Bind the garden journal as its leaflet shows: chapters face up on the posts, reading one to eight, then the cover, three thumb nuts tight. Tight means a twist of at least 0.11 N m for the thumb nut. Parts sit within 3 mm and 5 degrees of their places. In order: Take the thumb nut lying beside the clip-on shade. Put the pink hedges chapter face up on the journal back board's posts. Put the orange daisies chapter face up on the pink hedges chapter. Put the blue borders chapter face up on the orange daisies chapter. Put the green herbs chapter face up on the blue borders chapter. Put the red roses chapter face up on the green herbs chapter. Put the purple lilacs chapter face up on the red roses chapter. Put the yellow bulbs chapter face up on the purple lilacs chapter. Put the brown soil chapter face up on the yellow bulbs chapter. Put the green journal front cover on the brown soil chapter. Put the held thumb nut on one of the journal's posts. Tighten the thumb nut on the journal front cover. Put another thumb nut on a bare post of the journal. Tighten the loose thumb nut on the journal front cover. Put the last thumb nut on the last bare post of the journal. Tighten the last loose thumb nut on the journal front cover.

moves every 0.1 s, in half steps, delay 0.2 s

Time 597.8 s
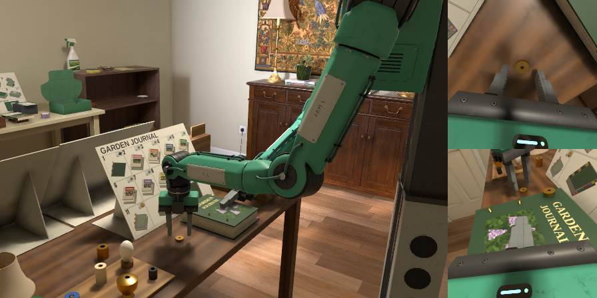C517 R501640549438531428424501565000e598567628 L468648512500600500600500505046e541577457

L498520500
L498514500
L500508498
L500502498
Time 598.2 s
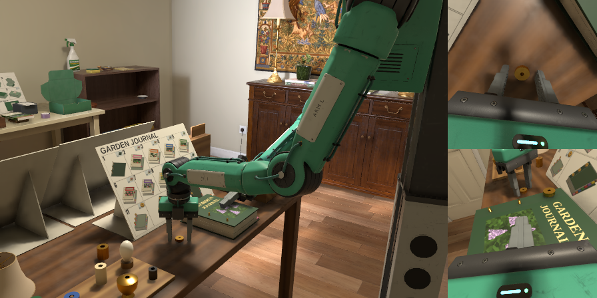C517 R501640549438531428424501565000e598567628 L468652513500600500600500505046e541577459

hold
L498500500500500500460
L500500500500500500460
L500500500500500500460e494498496
L500500500500500500475
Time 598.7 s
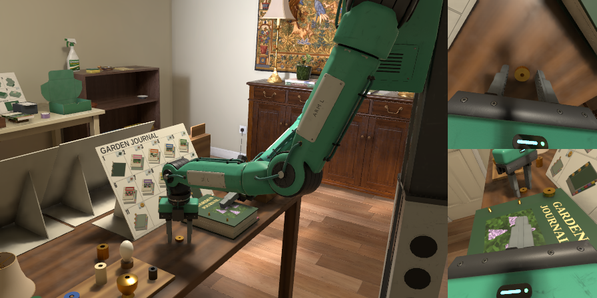C517 R501640549438531428424501565000e598567628 L468653512500600500600500505046e541577459

L498498500
L500488500
L500474500
L506460500500498498500
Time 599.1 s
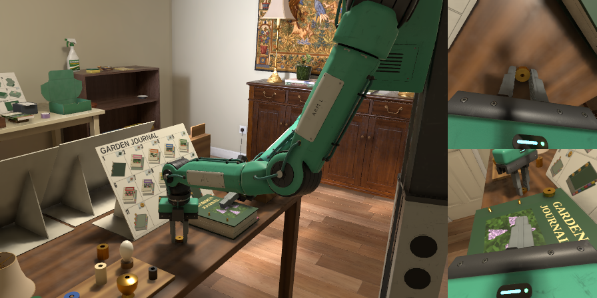C517 R501640549438531428424501565000e598567628 L468653512500600499600500505024e540577459

L514448503500496498500
L532446506500490500500
L551452512500484500500
L565460517500480500500
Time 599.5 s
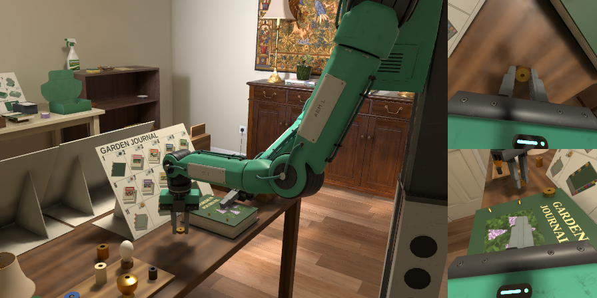C517 R501640549438531428424501565000e598567628 L469645513500600500600500506024e542577457

L569468517498480498500e550514500
L575480518498478498500e554512502
L577492520500478498500e562512507
L579500520500478500500e567510509
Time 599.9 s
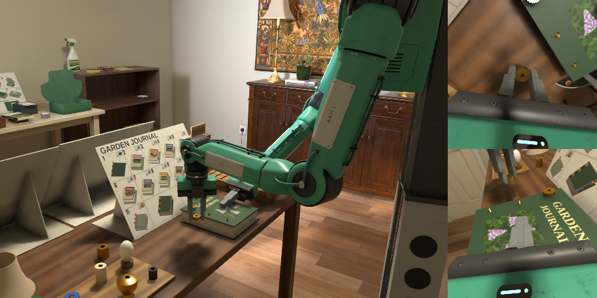C517 R501640549438531428424501565000e598567628 L483635516500600500598500520024e553581456

L575502520500480500500e563508511
L559502515500484500500e551504510
L537502509500490498500e543502517
L518500503e525500516
